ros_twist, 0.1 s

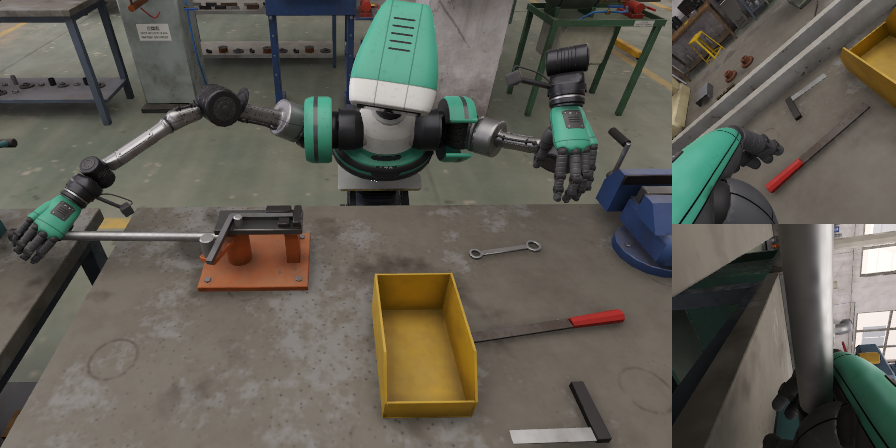R 562 -828 47, 23 -70 -68, 97 10 23, 21, tips 15 29 124, 21 65 125, 4 65 125, -12 66 122, -27 68 109. L 566 264 241, 1 0 -100, -100 0 -1, 96, tips 15 12 123, 21 -106 124, 4 -106 125, -13 -107 122, -28 -104 102. Camera 1270 -167 707, -77 1 -64, 1 100 0

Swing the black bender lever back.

right_twist: {linear: {x: 0.000, y: 0.000, z: 0.000}, angular: {x: 0.00, y: 0.00, z: 0.00}}
right_gripper: {position: 0.006}
right_thumb: {thumb_x: 0.000, thumb_y: 0.000, thumb_z: 0.000}
right_index: {index_x: 0.000, index_y: 0.000, index_z: 0.000}
right_middle: {middle_x: 0.000, middle_y: 0.000, middle_z: 0.000}
right_ring: {ring_x: 0.000, ring_y: 0.000, ring_z: 0.000}
right_little: {little_x: 0.000, little_y: 0.000, little_z: 0.000}
left_twist: {linear: {x: 0.000, y: 0.000, z: 0.000}, angular: {x: 0.00, y: 0.00, z: 0.00}}
left_gripper: {position: 0.096}
left_thumb: {thumb_x: 0.000, thumb_y: 0.000, thumb_z: 0.000}
left_index: {index_x: 0.000, index_y: 0.000, index_z: 0.000}
left_middle: {middle_x: 0.000, middle_y: 0.000, middle_z: 0.000}
left_ring: {ring_x: 0.000, ring_y: 0.000, ring_z: 0.000}
left_little: {little_x: 0.000, little_y: 0.000, little_z: 0.000}
